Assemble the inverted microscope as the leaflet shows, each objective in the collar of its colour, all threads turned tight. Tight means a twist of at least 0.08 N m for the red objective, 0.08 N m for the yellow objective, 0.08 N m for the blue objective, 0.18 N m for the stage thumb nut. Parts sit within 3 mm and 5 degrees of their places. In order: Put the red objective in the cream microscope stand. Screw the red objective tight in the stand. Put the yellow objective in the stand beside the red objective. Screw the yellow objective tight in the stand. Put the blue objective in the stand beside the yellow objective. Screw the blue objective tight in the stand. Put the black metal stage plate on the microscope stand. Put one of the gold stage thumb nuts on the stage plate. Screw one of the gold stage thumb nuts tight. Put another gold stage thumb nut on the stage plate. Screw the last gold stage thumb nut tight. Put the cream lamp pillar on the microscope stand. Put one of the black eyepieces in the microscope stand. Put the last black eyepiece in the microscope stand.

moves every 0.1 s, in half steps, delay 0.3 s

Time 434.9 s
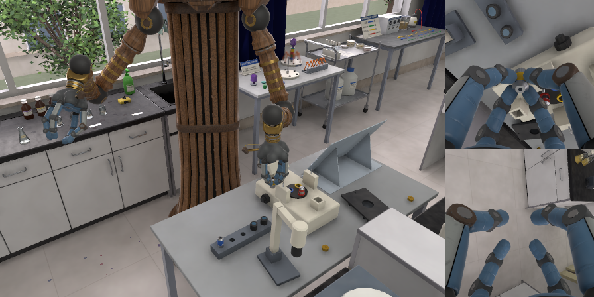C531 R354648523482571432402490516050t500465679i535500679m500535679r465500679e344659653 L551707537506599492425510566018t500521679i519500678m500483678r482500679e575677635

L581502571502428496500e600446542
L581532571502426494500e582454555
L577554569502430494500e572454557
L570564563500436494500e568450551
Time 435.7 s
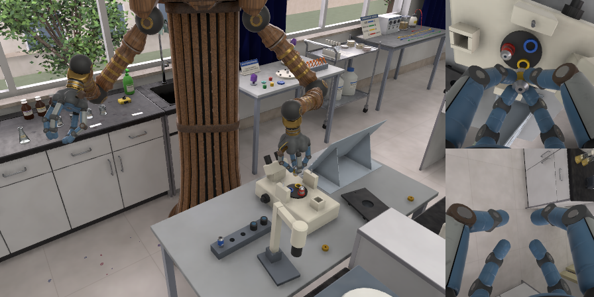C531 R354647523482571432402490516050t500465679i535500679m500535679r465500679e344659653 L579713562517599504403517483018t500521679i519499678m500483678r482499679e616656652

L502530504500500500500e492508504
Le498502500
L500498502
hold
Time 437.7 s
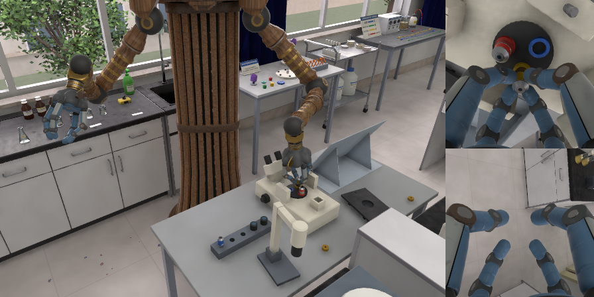C531 R354647523482571432402490516050t500465679i535500679m500535679r465500679e344658653 L584730567518598506407519469018t500521679i519499678m500483678r481499679e615657657

hold
hold
L500504502500526500500
L500504504500554500500t500488493i486501492m500515492r516502491e540460496
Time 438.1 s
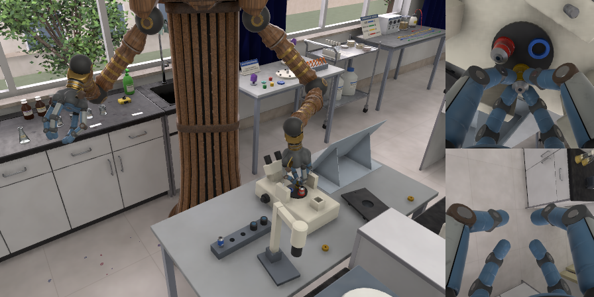C531 R354647523482571432402490516050t500465679i535500679m500535679r465500679e344658653 L584731567518598506407519469018t500520678i519499678m499483679r481499679e615657657

L500504506500564500500i487501493m500514493r515502492
L502504506500564500500t500489494m501513493
L502504506500564502500i488502494m501513494r514501493e544448496
L502504504500560502500t500492496i491502495m501510495r510501495
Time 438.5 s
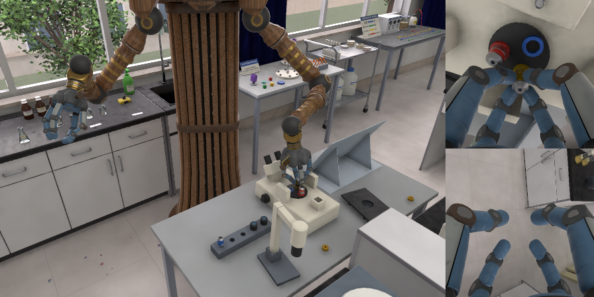C531 R354647523482571432402490516050t500465679i535500679m500535679r465500679e344658653 L583731567520598501402520493018t500520678i519499678m499482679r481499679e619653657

L502504504500538502500t500497499i497501499m500504499r504500499
L500502504500516502500t500501500i501500500m500500499r499500500
L500502502t500501500i501500500m500499500
L500502502500498500500t500502499i502501499m500499499r499500499
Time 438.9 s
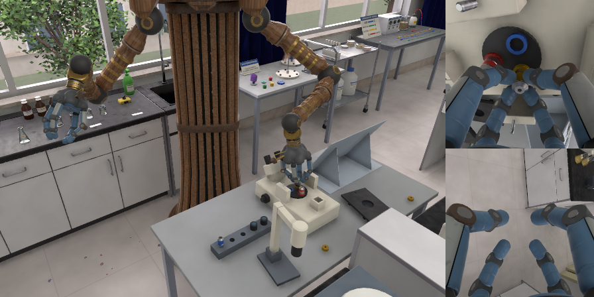C531 R354647523482571432402490516050t500465679i535500679m500535679r465500679e343659653 L583731567518598492409519537019t500520678i519498679m499482679r481499679e629641657

L500498502t500502500i502501500m500498500r498500500
L502494502502498502500t500502500r498500500
L504488502506500508500i501500500m500499500
L506486500511500514500t500498500i500499500m500501500r501500500
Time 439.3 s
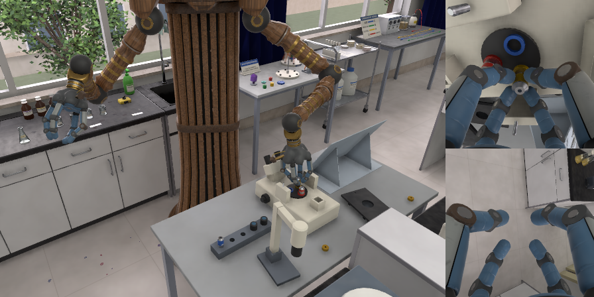C531 R354647523482571432402490516050t500465679i535500679m500535679r465500679e343659653 L583731567518598492409519538023t500523678i521498678m499480679r478499679e630641657

L508486498513500517500
L506488498511500516500t500499501i498502500m501502499r504501499
L504494500508500510500t500497501i496502500r506501499
L500500502t500496501r506501500
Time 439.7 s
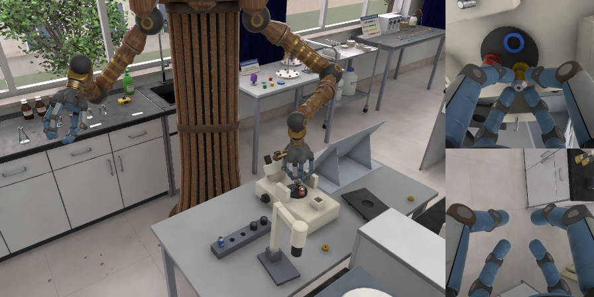C531 R354647523481571432402490516050t500465679i535500679m500535679r465500679e343659653 L584728567509600499408508539024t500522678i522498678m499478680r478499679e630639656

Lt500495500i500501500r500501500
Lt500498498i496501498m500504498r505501497
Lt500495496i490501495m500509496r510501494
L502502502t500494495i488500493m500511494r512501493
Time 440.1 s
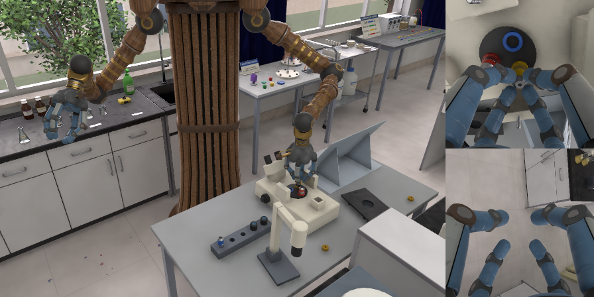C531 R354647523481571432402490516050t500465679i535500679m500535679r465500679e343659653 L584728567504600503408503539020t500520680i520499679m500480679r481499680e631639656

Lt500497498i493500496m500505498r507500496
hold
L500502502500510500500m500503499r506500497e506488488
L500502502502532500500
L500502502502560502500i494500497
L500502502504586504500
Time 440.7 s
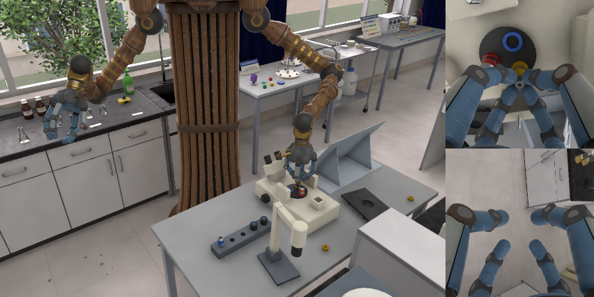C531 R354647523482571432402490516050t500465679i535500679m500535679r465500679e343659653 L584728567504600503408503539016t500518678i519500678m500483677r483500678e631639656

L500502502504600502500e530430453
L500502502504604502500m502503498
L500504502506606504500i494501497
L500502504506606504500m502502499e516432447
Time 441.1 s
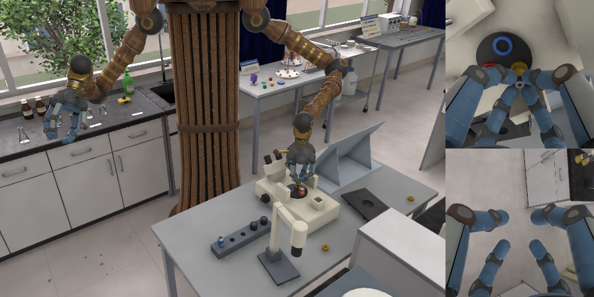C531 R354647523481571432402490516050t500465679i535500679m500535679r465500679e343658653 L584728567504600503439501579015t500518677i518499678m499483677r483500678e637626648

L500502504506606504500
L500502504506606504500
L500502504506606504500m501503499e502438446
L500504504504606502500
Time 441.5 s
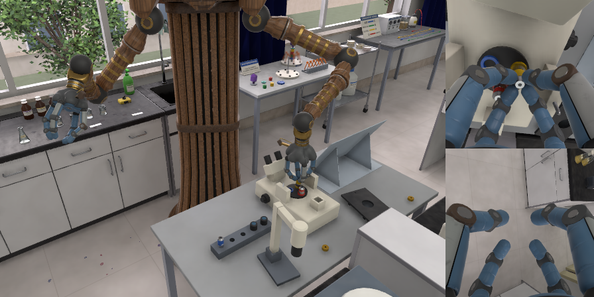C531 R354647523481571432402490516050t500465679i535500679m500535679r465500679e344658653 L584728567505600502513497599015t500518677i518500677m500483677r483500678e641611637

L500504504504606502500
L500502504506606504500e490444444
L502504504506606504500
L502504504506604502500
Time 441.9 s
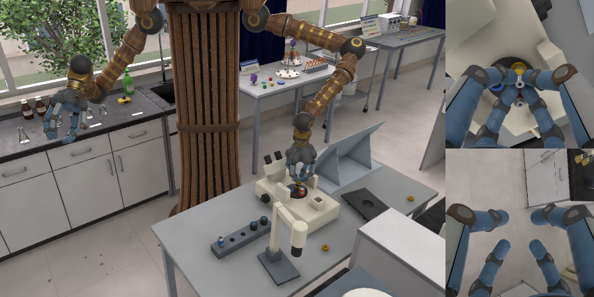C531 R354647523481571432402490516050t500465679i535500679m500535679r465500679e344658653 L584728567505600502580495559015t500518677i518500677m500483677r484500677e641598627

L502502504506604502500e478446441
L502504504506606502500
L502504504504606502500r505499498
L502502504504606502500
